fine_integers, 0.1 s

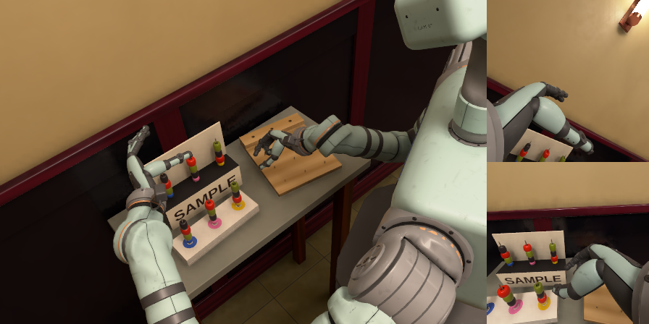R 424 -98 175, 52 51 -68, 70 -72 0, 20, tips 13 16 104, 12 62 105, 5 36 62. L 487 116 402, -7 -100 -4, -98 8 -19, 81, tips 13 10 103, 18 -89 104, 3 -89 105. Camera 17 538 962, 40 -56 -72, -87 -47 -12
42366,-9772,17519,-24418,-9908,-10587,2005,1305,1648,10432,1246,6222,10542,528,3605,6228,48660,11606,40170,10805,-14103,12750,8060,1267,1026,10333,1784,-8897,10428,343,-8946,10527

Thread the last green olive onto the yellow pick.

done
